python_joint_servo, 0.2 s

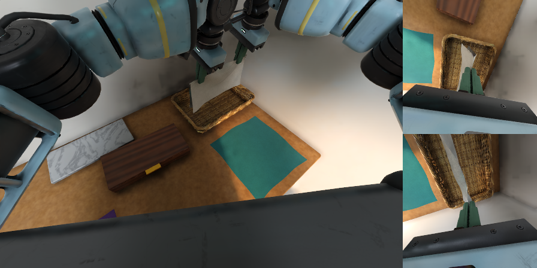R joints 127 25 -94 59 -87 82 -84, 693 -202 218, 21 6 -98, 85 48 21, 2. L joints 125 -8 -87 54 82 -96 1, 599 -52 216, 18 11 -98, 85 49 21, 2. Torso joints 396. Base. Head -7 56. Camera 192 -7 506, 55 -7 -83, -12 -99 0
right.servo_j([2.218, 0.432, -1.642, 1.037, -1.515, 1.432, -1.471])
right.gripper.move(0.002)
left.servo_j([2.179, -0.132, -1.523, 0.944, 1.436, -1.684, 0.015])
left.gripper.move(0.002)
torso.move(0.396)
base.move(0.000, 0.000, 0.000)
head.move(-0.119, 0.979)

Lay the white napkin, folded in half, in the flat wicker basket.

right.servo_j([2.223, 0.444, -1.643, 1.062, -1.517, 1.433, -1.457])
right.gripper.move(0.000)
left.servo_j([2.182, -0.123, -1.521, 0.969, 1.436, -1.686, 0.030])
left.gripper.move(0.000)
base.move(0.008, 0.002, -0.017)
